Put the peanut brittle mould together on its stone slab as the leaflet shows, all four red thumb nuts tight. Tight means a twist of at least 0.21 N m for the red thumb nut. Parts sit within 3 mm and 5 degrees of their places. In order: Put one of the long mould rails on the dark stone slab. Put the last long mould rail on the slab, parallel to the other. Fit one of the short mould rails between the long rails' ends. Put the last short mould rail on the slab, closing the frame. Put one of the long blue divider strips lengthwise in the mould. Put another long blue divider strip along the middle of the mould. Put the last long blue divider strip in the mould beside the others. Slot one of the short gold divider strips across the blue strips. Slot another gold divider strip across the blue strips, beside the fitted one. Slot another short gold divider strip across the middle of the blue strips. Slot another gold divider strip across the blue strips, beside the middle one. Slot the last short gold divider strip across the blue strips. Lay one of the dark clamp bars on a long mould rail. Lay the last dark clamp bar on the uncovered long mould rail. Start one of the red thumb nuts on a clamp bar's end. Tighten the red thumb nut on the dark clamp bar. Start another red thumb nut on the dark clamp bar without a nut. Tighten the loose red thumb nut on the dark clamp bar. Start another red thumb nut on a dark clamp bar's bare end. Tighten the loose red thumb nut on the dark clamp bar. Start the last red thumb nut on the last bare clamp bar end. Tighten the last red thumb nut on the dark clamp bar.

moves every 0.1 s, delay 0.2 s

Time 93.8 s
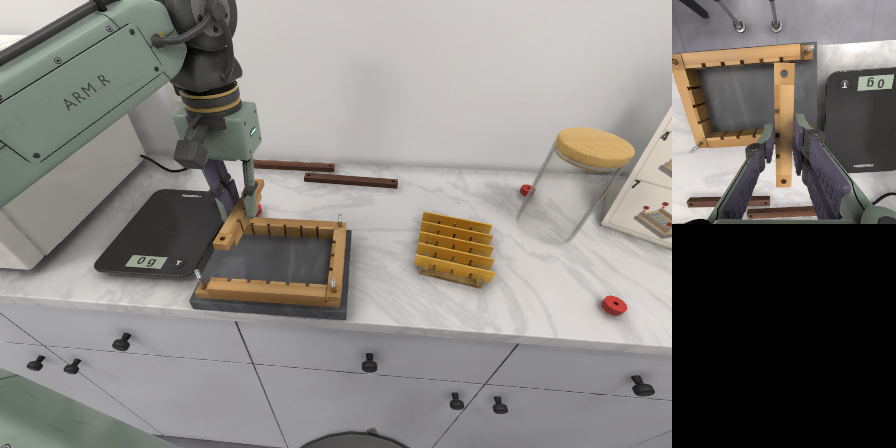C543 R459575337500600501401500512019e419545259 E509543

R496512499
R499505500
hold
hold
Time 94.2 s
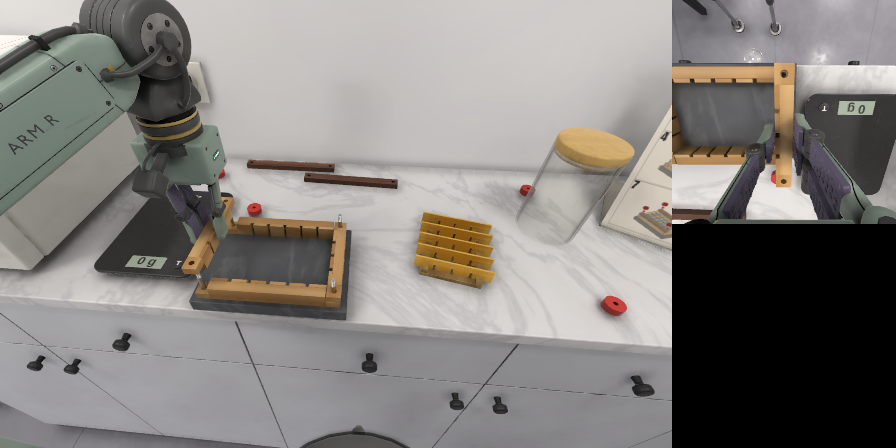C543 R453580334500600500400500509019e418548256 E509543

R501503501500499500500
R501506501
R500507500
R500508500
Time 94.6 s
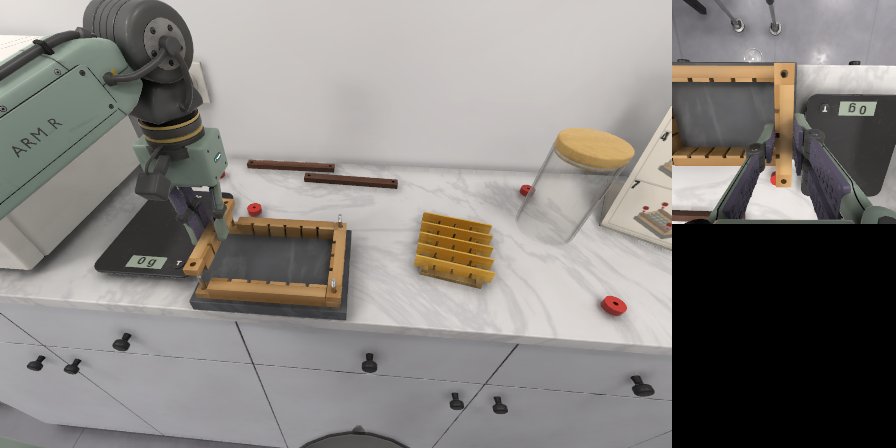C543 R453581334500600500400500508019e418548256 E509543

R500509500
R500510500
R500510500
R500510500
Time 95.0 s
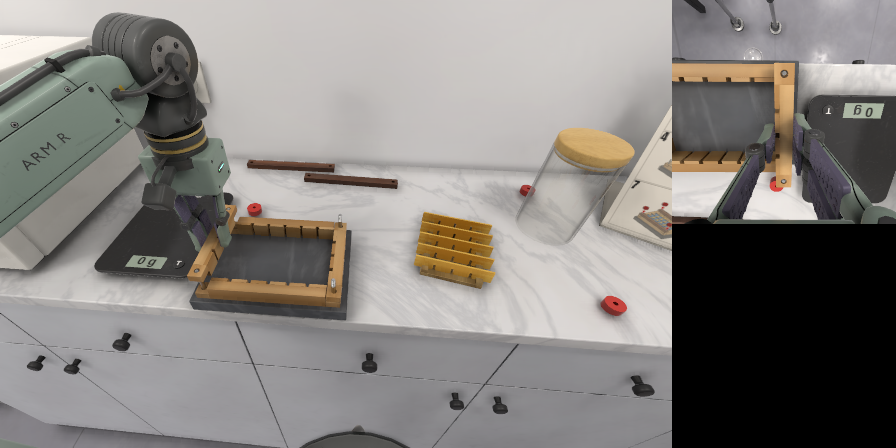C543 R453585334500600500400500508019e417550256 E509543

R500509500
R500508500
R500507500e500500498
R499505500
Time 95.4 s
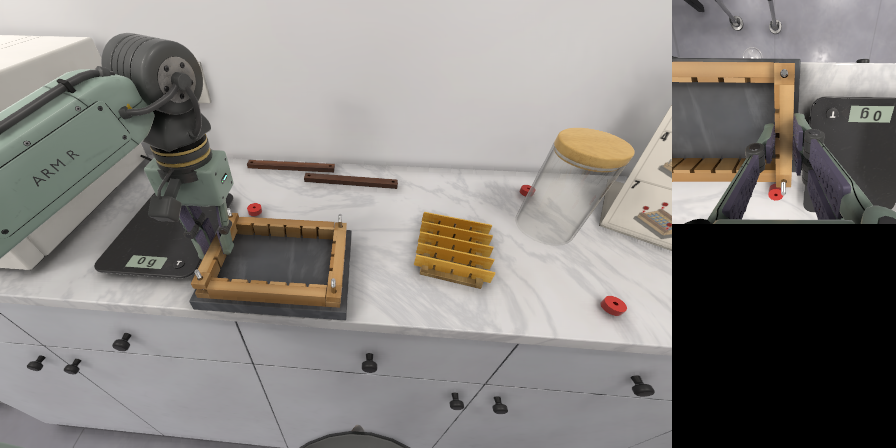C543 R453589334500600500400500508019e416553256 E509543

R500502500
R500501500
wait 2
R500501500500500500514
hold
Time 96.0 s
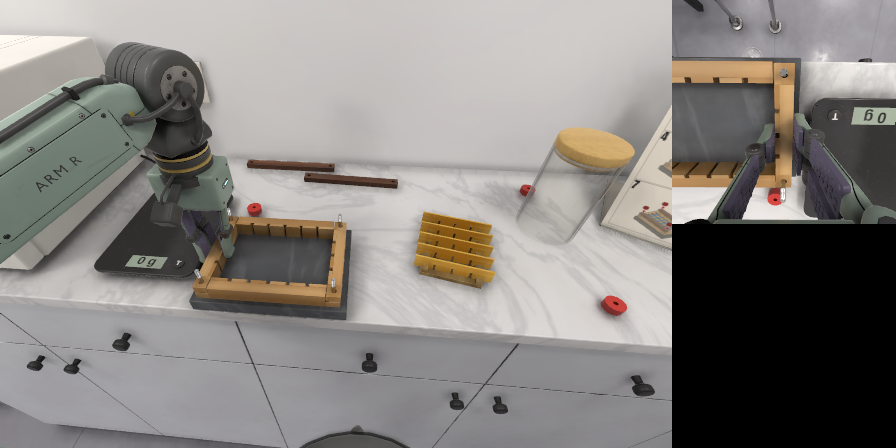C543 R453590334500600500400500508019e416552255 E509543

hold
hold
hold
hold
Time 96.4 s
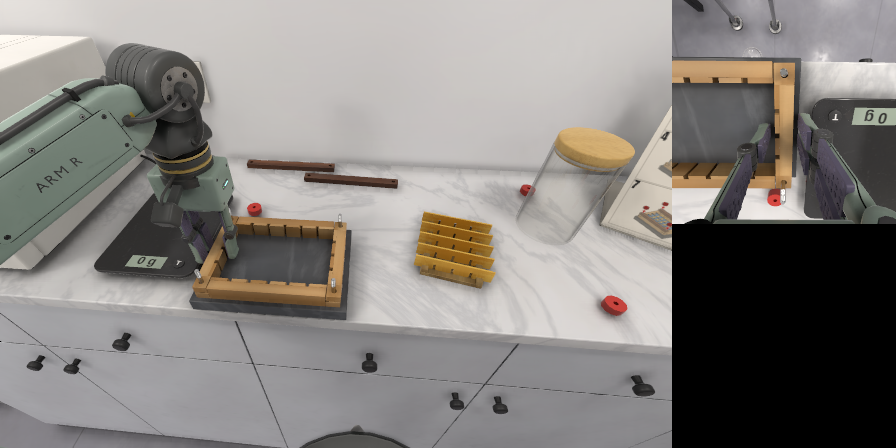C543 R453590334500600500400500508034e416553255 E509543

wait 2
R500494500
R500487500
R500481500
R500479500
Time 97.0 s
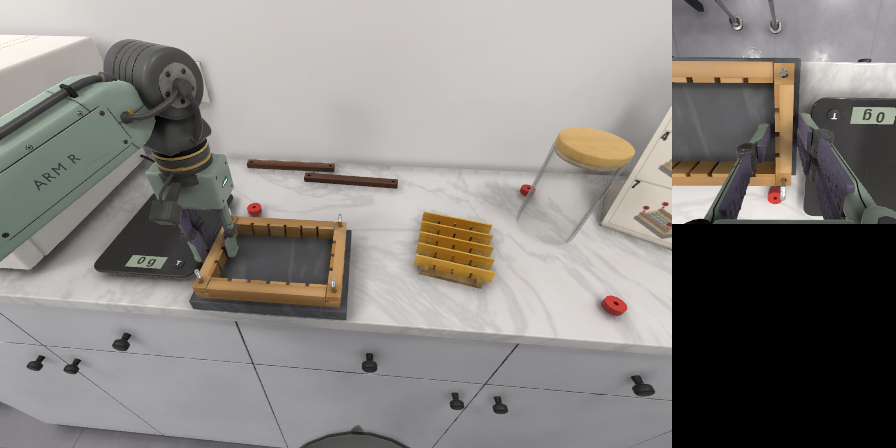C543 R453588334500600500400500508034e416551255 E509543

R500481500
R500485500
R500492500
R500497500
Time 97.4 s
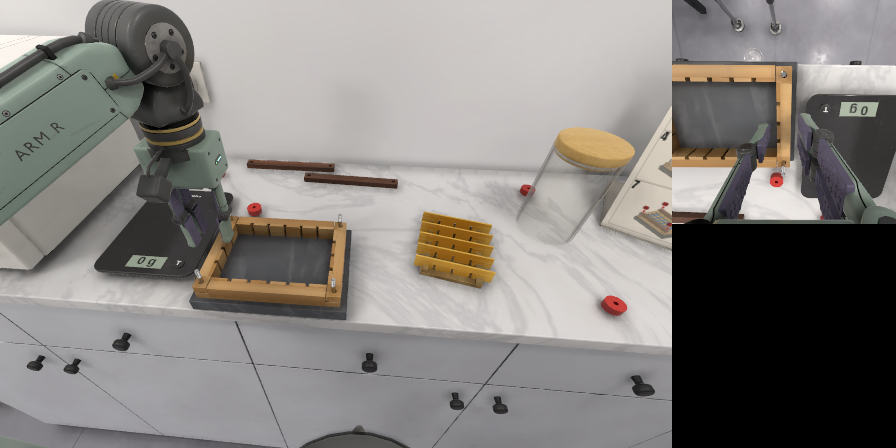C543 R453580334500600500400500508034e418548256 E509543

hold
hold
Re501496498
R500495500e501491498
R500487500e500486499
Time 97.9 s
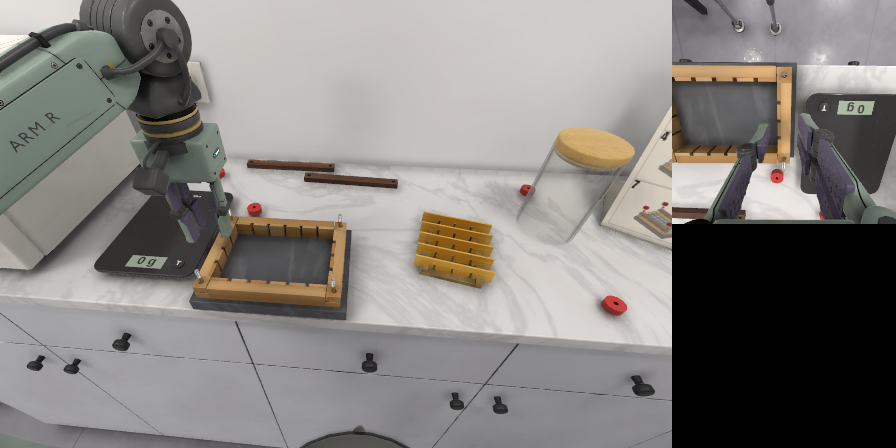C543 R453579334500600500400500508034e418547256 E509543

R500481500e500481500
R500480500e500480500
R500483500e500483500
R500490500e500490500
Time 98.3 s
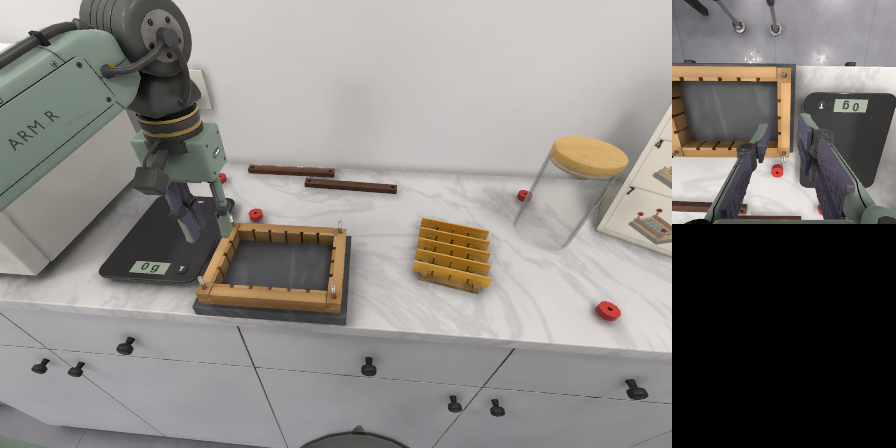C543 R453579334500600500400500508034e418546256 E509543

R500498500
hold
hold
hold
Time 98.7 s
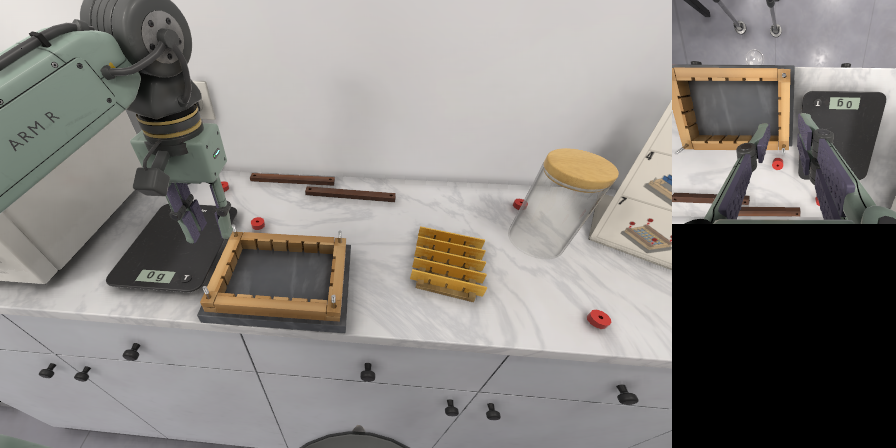C543 R453579334500600500400500508034e418547256 E509543

B500500499
B500500495
B500500489
B500500482
B499500475
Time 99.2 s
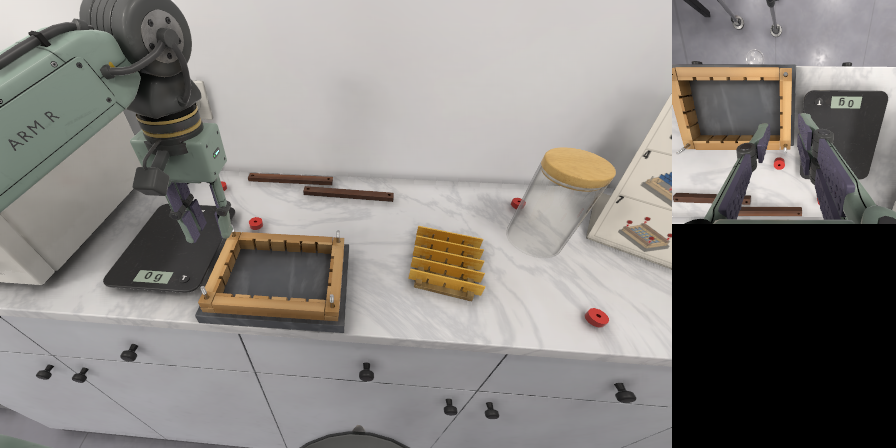C543 R453579334500600500400500508034e418547256 E509543

B499500467
B499500461
B499500456
B499501450
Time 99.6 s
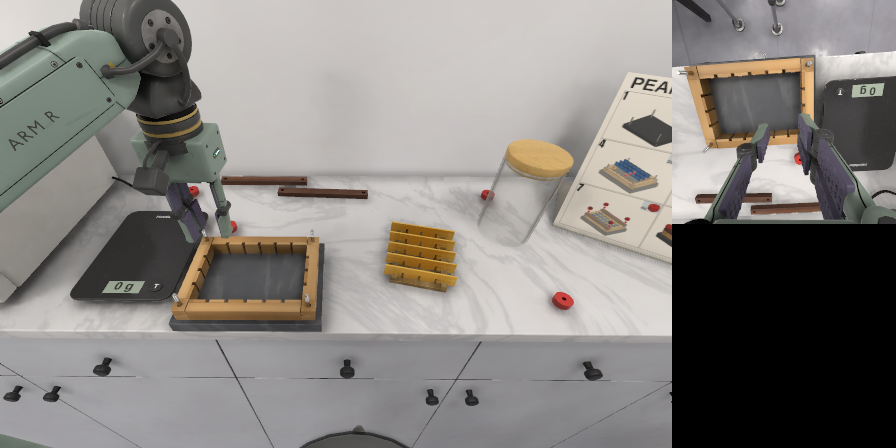C543 R453579334500600500400500508034e418547256 E509543

B499501444
B499501440
B499500433
B499500430
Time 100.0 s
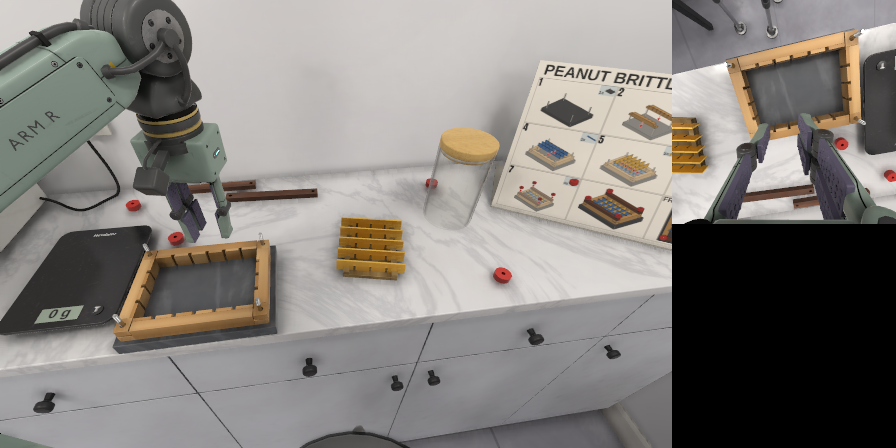C543 R453579334500600500400500508034e418547256 E509543

B498500427
B498501424
B498501422
B499501420
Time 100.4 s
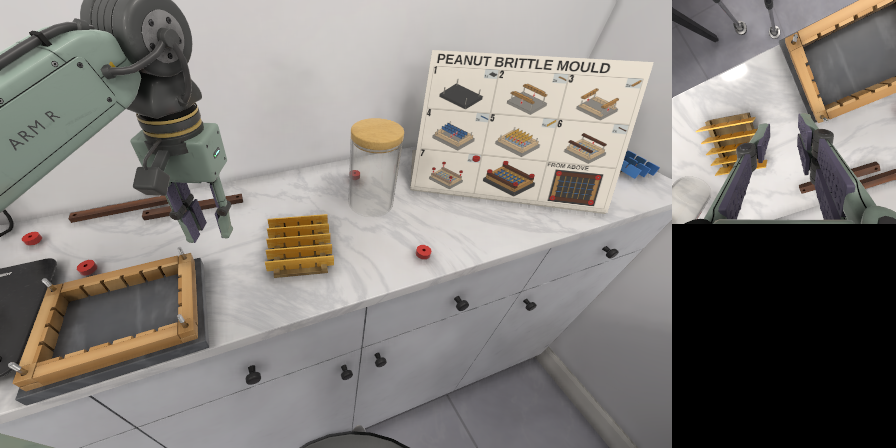C543 R453579334500600500400500508034e418547256 E509543

B499501419
B498501418
B498500418
B498500416
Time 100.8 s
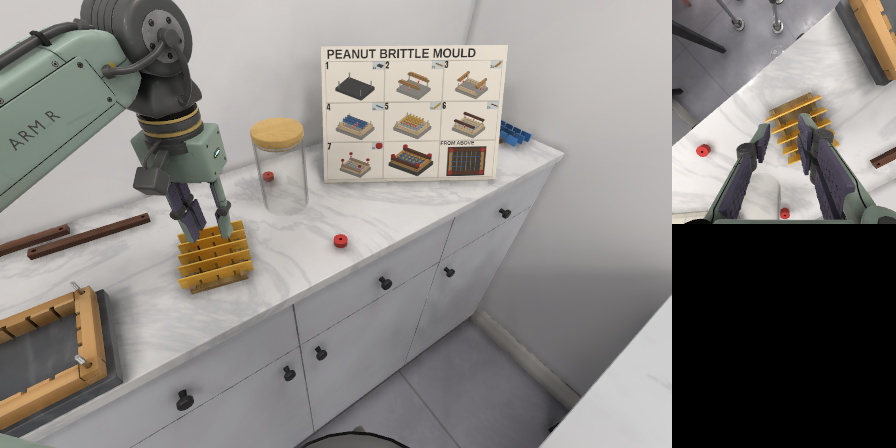C543 R453579334500600500400500508034e418547256 E509543

B498501416
B498501418
B499501420
B499501422
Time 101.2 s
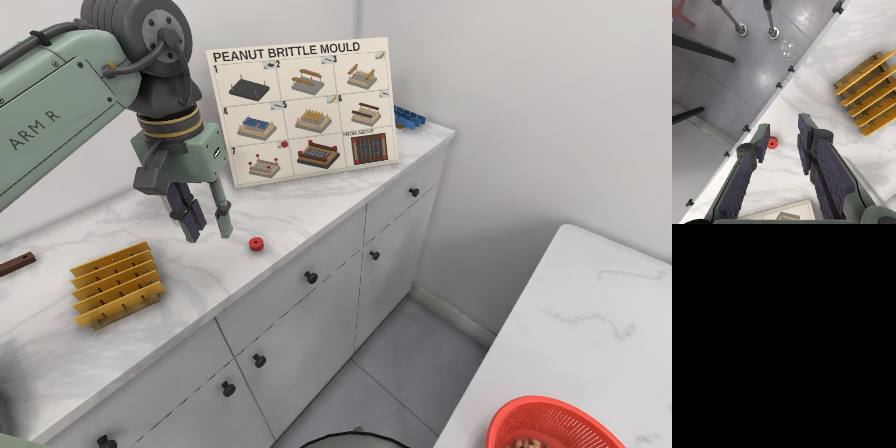C543 R453579334500600500400500508034e418547256 E509543

B499501426
B498500429
B498500435
B499500438
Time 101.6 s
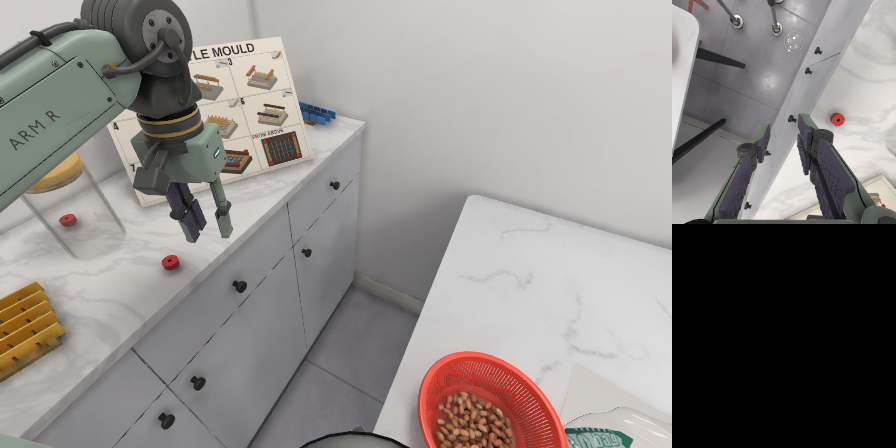C543 R453579334500600500400500508034e418547256 E509543

B499501443
B499501449
B499500453
B499500459
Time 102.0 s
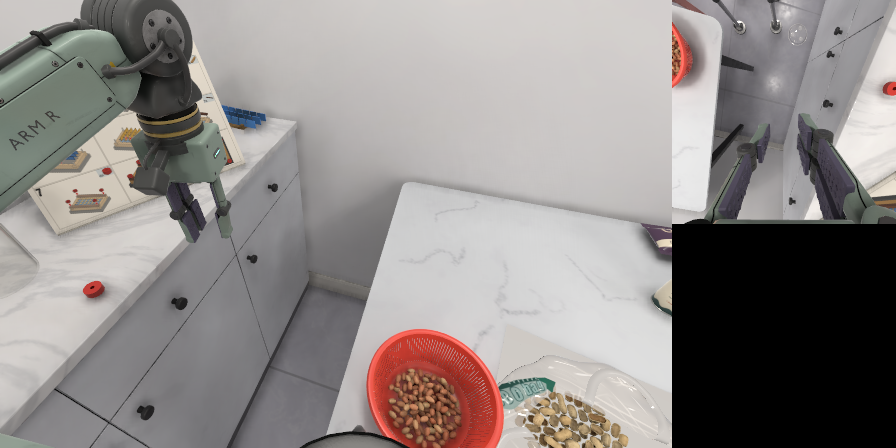C543 R453579334500600500400500508034e418547256 E509543

B499500467
B499500473
B500500481
B500500487
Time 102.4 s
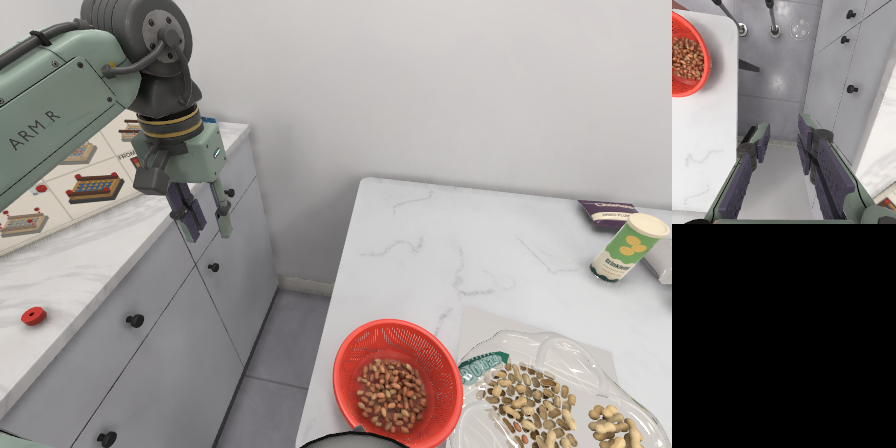C543 R453579334500600500400500508034e418547256 E509543

B500500493
hold
hold
hold
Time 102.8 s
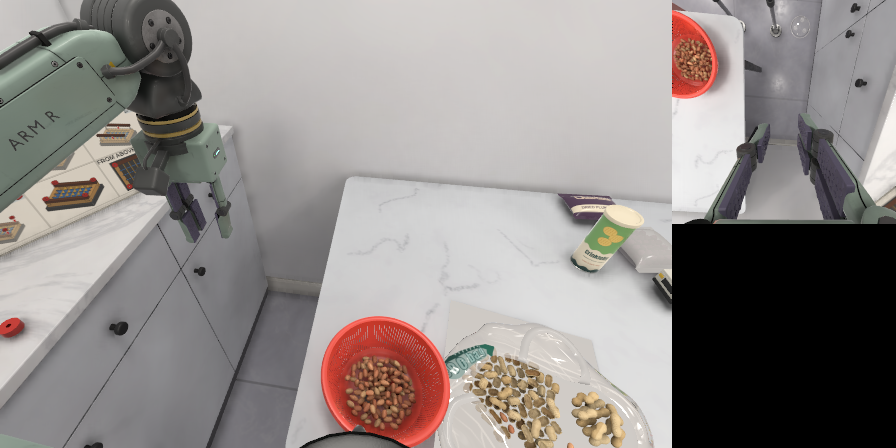C543 R453579334500600500400500508034e418547256 E509543

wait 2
R500499501
R502497503501500500500
R505493507504500499500
R508488512506500498500e499505508
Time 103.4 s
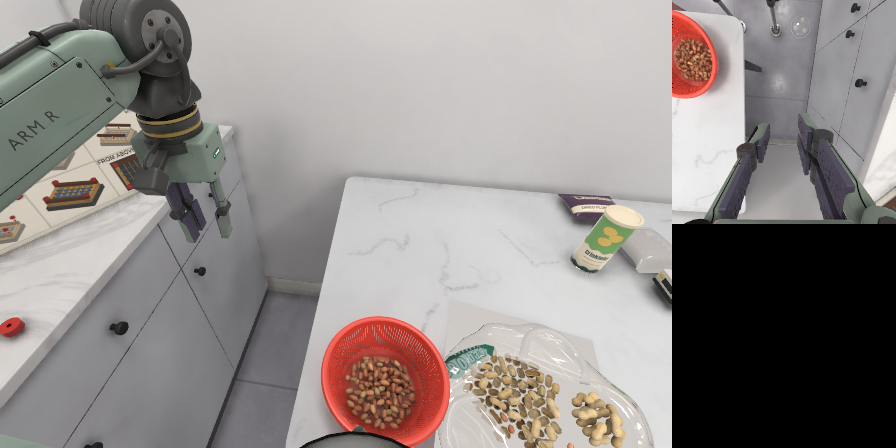C543 R453579334500600500400500508034e418547256 E509543

R511483516508500497500e499507513
R514479520510501497500e500507515
R517474522512501495500e501507517
R520467525514500493500e501510520
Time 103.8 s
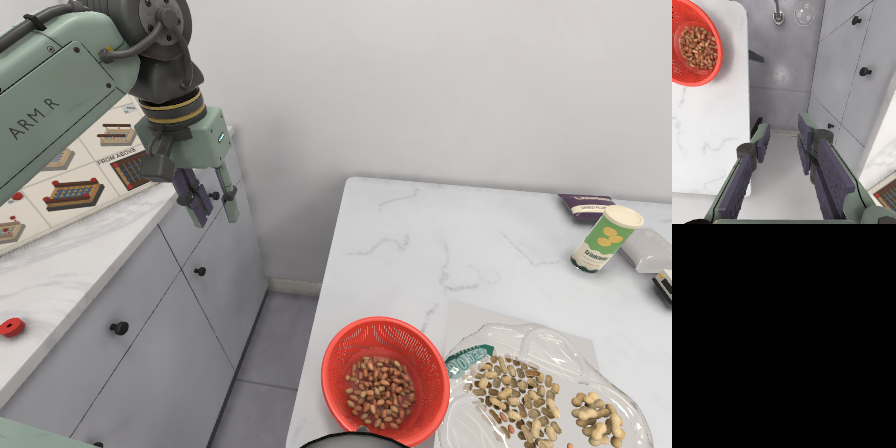C543 R457573340503599510400502508034e418549261 E509543

R522462525515500491500e502511523
R523457525517500489500e503512526
R524451525518499487500e504514528
R524446523518499483500e506515531
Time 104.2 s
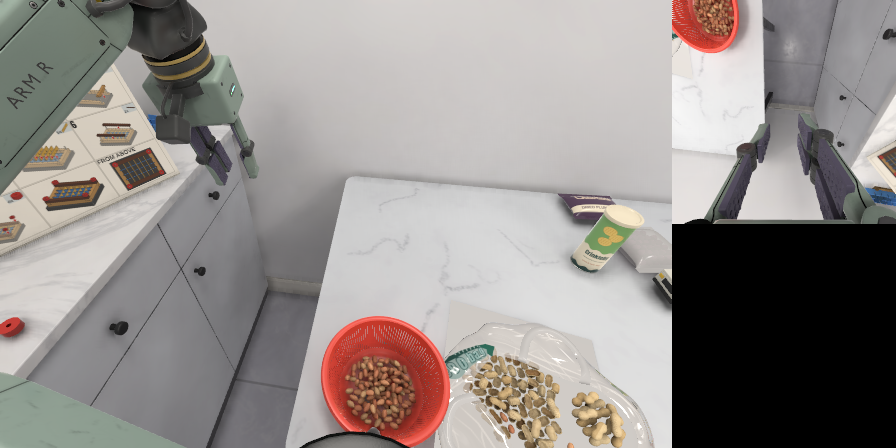C543 R466558350514595529401511510034e419553270 E509543

R522444519517499480500e507518531
R518440517517499477500e510520535
R513439514516499474500e512521535
R506440512514499471500e515523536
